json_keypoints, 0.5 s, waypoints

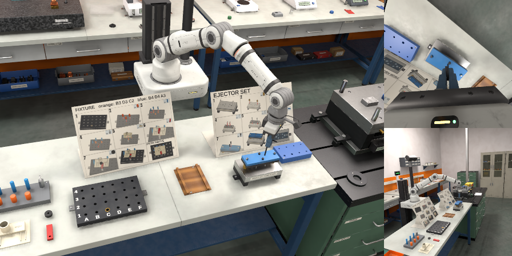R 718 238 193, 0 0 -100, 63 -78 0, 4. Base. Camera 1633 -515 1150, -71 31 -63, 34 94 8
{"arm": {"points": [718.3, 237.8, 312.9, 710.4, 247.4, 192.9, 725.8, 228.5, 192.9]}, "base": [0.0, 0.0, 0.000]}

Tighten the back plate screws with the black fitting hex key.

{"arm": {"points": [686.3, 323.5, 312.9, 675.9, 326.0, 193.0, 695.7, 322.7, 192.9]}, "base": [0.1, 0.1, -0.001]}
